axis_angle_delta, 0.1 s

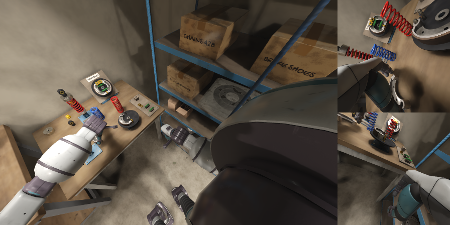R 409 -232 706, 1 0 -100, 99 -10 1, 19, tips 21 30 153, 23 85 155, 9 54 93. L 679 164 782, -1 45 -89, -99 12 7, 119, tips 21 14 152, 30 -130 153, 6 -131 155. Base. Camera 124 -42 1506, 46 -34 -82, -59 -81 0

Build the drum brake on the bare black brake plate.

right position: 0.0 0.0 0.0; gripper: 1.9; thumb: 0.0 0.0 0.0; index: 0.1 0.0 0.0; middle: 0.0 0.0 0.0
left position: 0.0 0.6 -1.3; rotation: -0.07 -0.93 0.36 0.1; thumb: 0.0 -0.1 0.0; index: 0.0 0.1 0.0; middle: 0.0 -0.1 0.0
base: 0.0 0.0 0.0
